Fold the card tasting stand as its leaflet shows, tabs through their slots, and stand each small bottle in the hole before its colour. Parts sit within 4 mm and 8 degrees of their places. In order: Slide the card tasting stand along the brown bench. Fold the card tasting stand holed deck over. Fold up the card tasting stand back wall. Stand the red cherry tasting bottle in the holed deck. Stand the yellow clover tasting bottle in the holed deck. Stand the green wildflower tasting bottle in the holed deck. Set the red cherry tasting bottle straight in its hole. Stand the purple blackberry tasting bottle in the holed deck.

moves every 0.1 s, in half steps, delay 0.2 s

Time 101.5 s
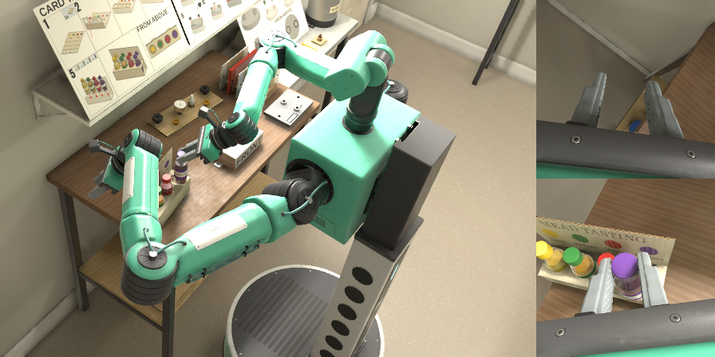C547 R478820560424565503504500600024e543782649 L428809512443582504507500600039e477757419

R505498505
hold
L504496501
hold
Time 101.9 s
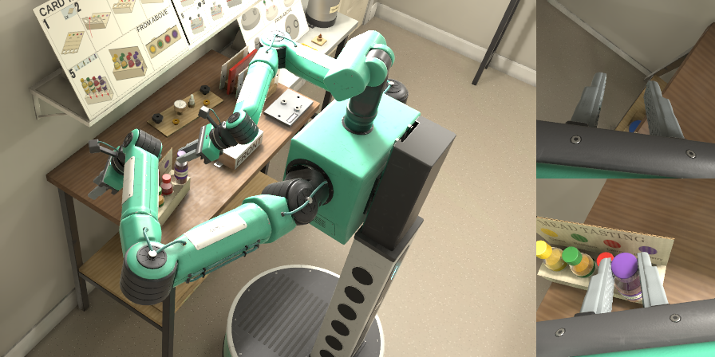C547 R478820561424565503504500600024e543782650 L428809512443582504507500600039e476757419

R502498502
R492502513
R480508525
R482516523
R492524511
R502534502
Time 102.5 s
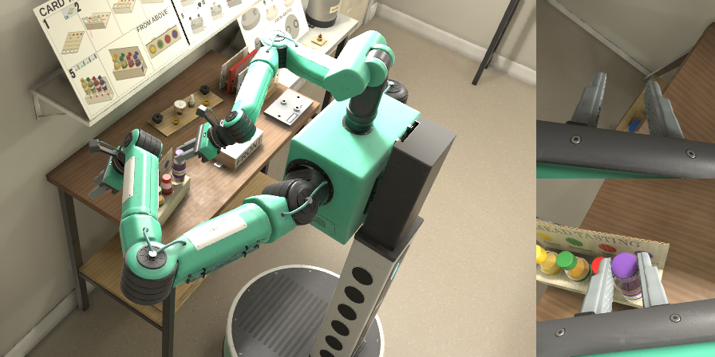C547 R475822564424565503504500600024e545783652 L428809512443582504507500600039e476757419

R504544501e502524498
R504550501e503528496
R504554499e503532496
R504546501
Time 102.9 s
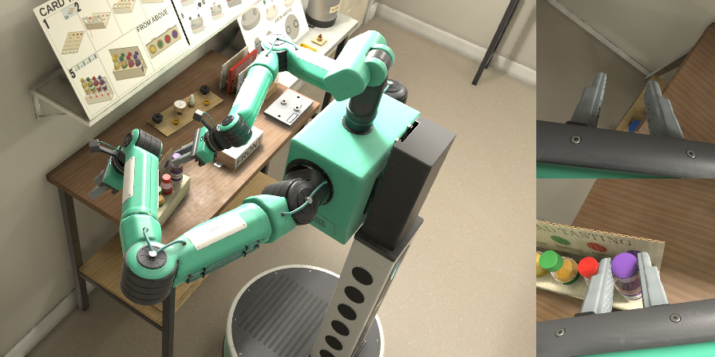C547 R474830565424564503504500600024e545788651 L428809512443582504507500600039e476757419

R504532501
R504514501
hold
hold
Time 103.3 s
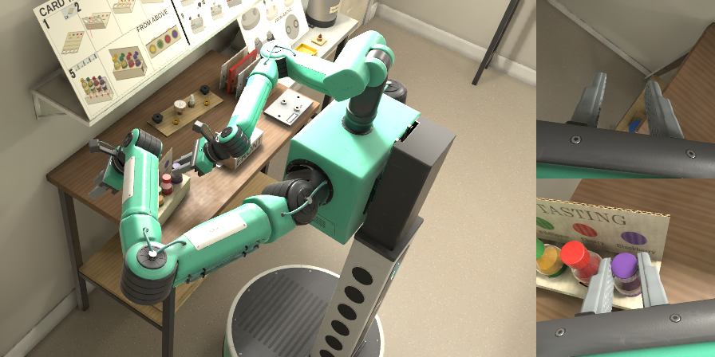C547 R474838565423564503504500600024e546792651 L428809512443582504507500600039e476757419

hold
R502510500500500498522
hold
hold
